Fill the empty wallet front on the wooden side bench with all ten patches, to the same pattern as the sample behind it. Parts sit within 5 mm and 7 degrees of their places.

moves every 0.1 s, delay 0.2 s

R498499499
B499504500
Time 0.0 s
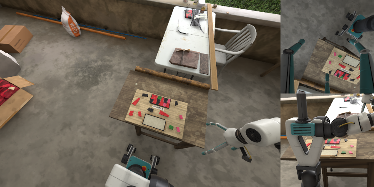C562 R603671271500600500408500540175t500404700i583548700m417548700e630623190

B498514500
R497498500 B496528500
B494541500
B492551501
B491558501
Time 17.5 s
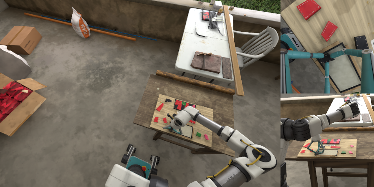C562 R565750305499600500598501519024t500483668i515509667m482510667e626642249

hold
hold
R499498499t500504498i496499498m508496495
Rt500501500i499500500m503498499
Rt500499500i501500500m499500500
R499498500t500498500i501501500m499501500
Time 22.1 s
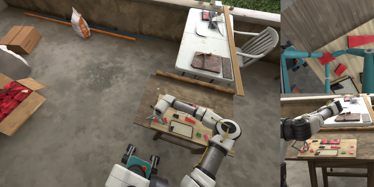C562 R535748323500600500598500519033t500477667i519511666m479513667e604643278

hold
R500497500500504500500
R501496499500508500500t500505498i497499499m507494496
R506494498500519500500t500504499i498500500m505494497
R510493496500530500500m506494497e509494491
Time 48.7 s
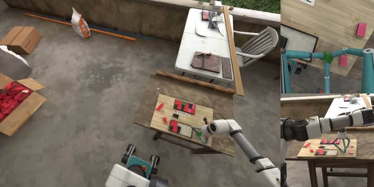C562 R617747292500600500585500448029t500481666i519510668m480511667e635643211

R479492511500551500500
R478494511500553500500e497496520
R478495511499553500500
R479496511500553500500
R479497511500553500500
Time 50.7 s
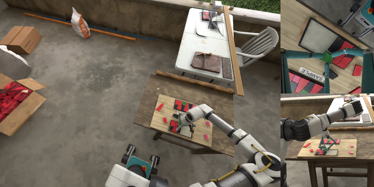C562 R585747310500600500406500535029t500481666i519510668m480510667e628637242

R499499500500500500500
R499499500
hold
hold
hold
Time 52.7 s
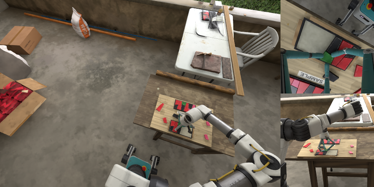C562 R583750310500600500408500538029t500481666i519510668m480510667e628639243

R499497500t500498500i502501500m498501500
R499495499t500493500i505504500m495503500
R498492500t500491501i507504500m495504500
R496491502
R492490506t500496501
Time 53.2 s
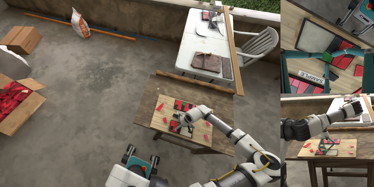C562 R583749310500600500408500538035t500478666i521511668m478512668e628638242

R482489514500498500500i500501500
R472487523500496500500
R463487530500495500500e479494539
R459490534500494499500
R457493536500494499500
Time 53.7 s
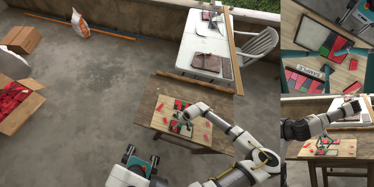C562 R578745315500600500407500537047t500470667i526515668m474515668e626637248

R456497537500494500500
R456501537500494500500
R456504537501494500500
R457508535501494500500
R460511533501495500500
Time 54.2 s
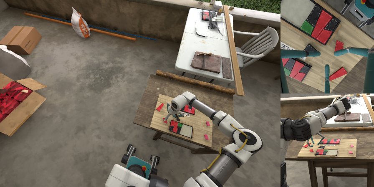C562 R561743330500600499404500528047t500470667i526515668m474515668e613636267

R466512528501496500500
R473512522501496500500
R483509514
R490506507
hold
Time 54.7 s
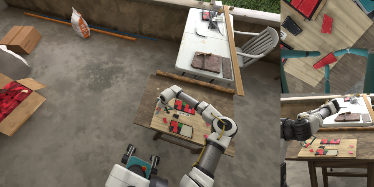C562 R545748344500600499402501521047t500470667i526515668m474515668e599642282

R498501500
hold
hold
hold
hold
hold
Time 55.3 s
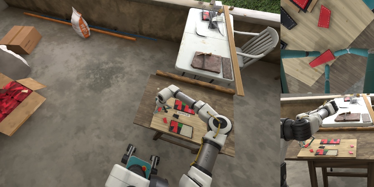C562 R543750346500600500402500519047t500470667i526515668m474515668e597644284

R499502499t500505500i496498500m504497500e498501501
R499504499e498502501
R499504500t500505500i496497500m504498500
Rt500505500i496497500m505498500
R499500500t500505500i496497500m505498500
Rt500501500i499500500m501500500
Rt500501499i497498498m503498498
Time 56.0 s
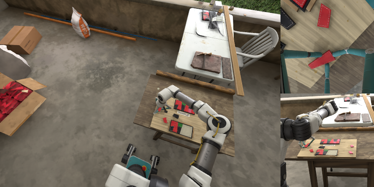C562 R543752347500600500402500519035t500476667i521512668m479512668e597644284

Rt500503498i494497497m505497497
Ri495497497
Ri496498498
Rt500503498i495498498m506496497
Rt500504498
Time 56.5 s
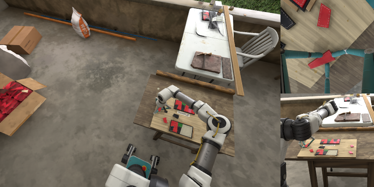C562 R543752347500600500402500519032t500478666i520511667m480512667e597644284

R499497499t500505498i494497498m507495496
R499494499i493497497m508495496
R499490500
R499488500
R499491499
R499495499
hold
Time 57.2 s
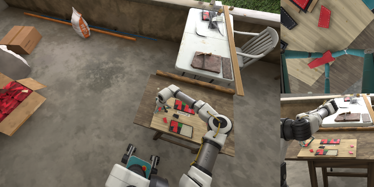C562 R543749347500600500402500519032t500478667i519511667m480512667e597642284

hold
R501496497500499500500
R505494492
R514489482499496500500
R523487472499494500500
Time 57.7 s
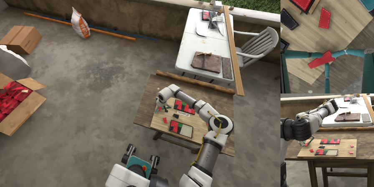C562 R544747346500600500402500519032t500478667i519511667m480512667e598642283

R532486463499492501500
R536488457499492501500
R537491455499491501500
R537493455498491500500e534492458
R537496455498491500500
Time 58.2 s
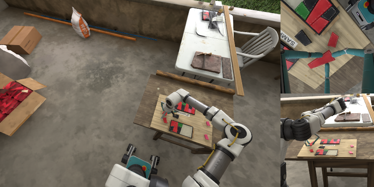C562 R555743332499600500400499509032t500478667i519511667m479512667e610638272

R537498456498491500500m509495495
R537502455498491500500
R537504456499491500500
R536507456499491500500
R534509459499492500500
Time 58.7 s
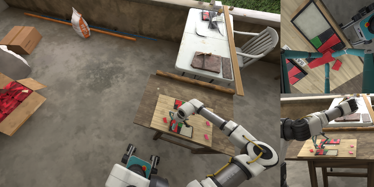C562 R572742312499600498400499495032t500478667i519511667m480512667e624636252

R528510465499493500500e515506460
R522510473499494500500e511505468
R514507482e505504482
R507504490499498500500
R502501496
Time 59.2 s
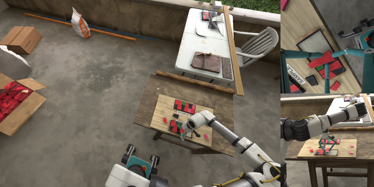C562 R585747296498600497401498483032t500478667i519511667m480512667e632639231

R500500499
hold
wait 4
R498500499500500499500
R498502499499500499500
R498503499
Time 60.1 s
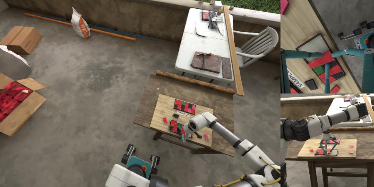C562 R586748295498600496402498483032t500478667i519511667m480512667e632639230

R499503500
hold
R498501500
R498500501
R498500502
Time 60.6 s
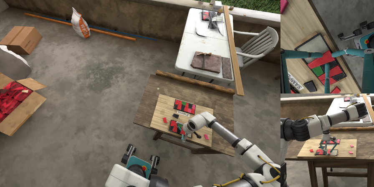C562 R586749295499600495402498483032t500478667i519511667m480512667e632639231

hold
hold
Ri494497498m509495494
hold
hold
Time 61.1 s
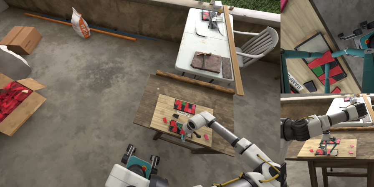C562 R586750295499600495402498483032t500478667i519511667m480512667e632640232

hold
R499498500t500503499i497499499m505497498
Rt500500499i499500500m500500501
Rt500499500i501501500m499500500
R499497499t500498500i502501500m498501500
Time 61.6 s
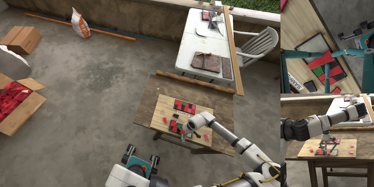C562 R586750295499600495402498483032t500478667i520511667m480512666e632640232

R499495499t500497501i503501500m497501500
R500492499t500495501i505503500m496502501
R503491501
R508490503501498499500t500497500
R521489506501496499500m499501500
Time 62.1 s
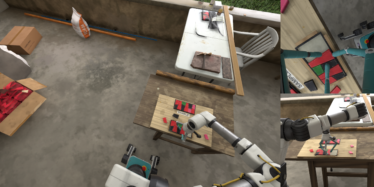C562 R586748295499600495402498483039t500474667i523513668m477513667e632639232

R535487510501493500500
R548488514501491500500
R554490515501490500500
R556494516501490500500e502502491
R556497516502489500500e501502495
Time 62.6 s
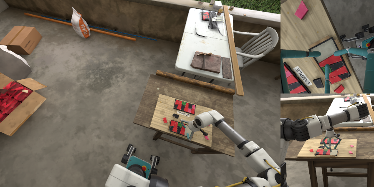C562 R597744299499600496403498476045t500471667i525515668m475515667e633639227

R557501517502489499500
R557504516502489499500
R555508516502490499500
R552510515502490499500
R544512513502492499500
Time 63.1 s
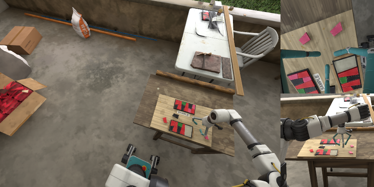C562 R623744307499600498408499460045t500471667i525515668m475515667e634640224

R534512510501493499500
R522509506
R511505503
R504501501501499499500
hold
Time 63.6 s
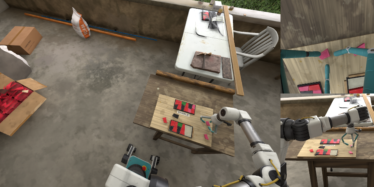C562 R642749312500600499414499449045t500471667i525515668m475515667e633645229

R499499500
hold
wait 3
R498502499t500505500i496498500m504497500
R498505499
Rt500505500i496497500m504498500
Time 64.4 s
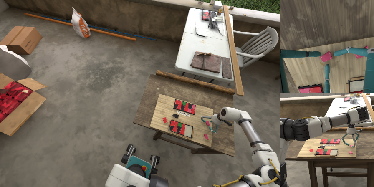C562 R643750312500600500414500448045t500471667i525514668m475515667e633645229

Rt500505500i496497500m504498500
Rt500505500i496498500m504498500
Rt500505500i495498500m504498500
Rt500505500i496498500m504498500
Rt500505500i496497500m504498500
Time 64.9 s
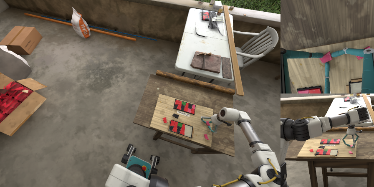C562 R643752312500600500414500448028t500481667i518510667m482510667e633646229

Rt500501499i499499499m501499499
Rt500502498i495497497m505497497
Rt500503497i494497496m506496496
hold
hold
Ri495498498
